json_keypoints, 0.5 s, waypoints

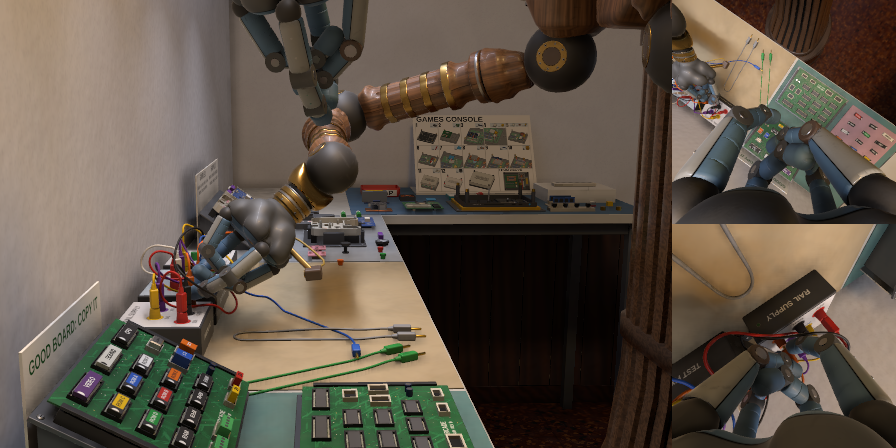R 720 34 74, 74 25 -62, 59 22 78, 0, tips 0 21 150, 13 4 175, 0 -24 105, -13 4 175. L 543 365 363, -23 -30 -93, -95 26 15, 0, tips 0 -20 150, 20 0 179, 0 24 107, -20 0 179. Base. Camera 581 1174 383, -6 -98 -18, -100 6 0
{"right": {"points": [630.8, 4.0, 148.8, 713.8, 31.4, 66.1, 725.5, 35.8, 81.7], "thumb": [0.0, 20.9, 149.5], "index": [13.5, 4.5, 175.3], "middle": [0.0, -24.2, 105.0], "ring": [-12.8, 4.1, 174.9]}, "left": {"points": [570.2, 400.7, 474.7, 533.4, 367.6, 365.0, 552.5, 362.4, 361.9], "thumb": [0.0, -19.8, 149.9], "index": [20.1, -0.1, 178.9], "middle": [0.0, 23.9, 106.9], "ring": [-20.1, -0.4, 179.2]}, "base": [0.0, 0.0, 0.000]}

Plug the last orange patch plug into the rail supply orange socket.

{"right": {"points": [632.3, 4.1, 146.1, 714.9, 31.4, 62.9, 726.7, 35.8, 78.5], "thumb": [0.0, 27.5, 136.7], "index": [23.5, 4.4, 175.3], "middle": [0.0, -25.6, 111.8], "ring": [-22.7, 4.0, 174.9]}, "left": {"points": [570.6, 400.8, 474.6, 533.8, 367.7, 364.9, 552.9, 362.5, 361.8], "thumb": [0.0, -25.8, 141.5], "index": [20.2, 0.0, 178.4], "middle": [0.0, 25.4, 113.6], "ring": [-20.3, -0.2, 178.6]}, "base": [0.1, -0.1, 0.000]}
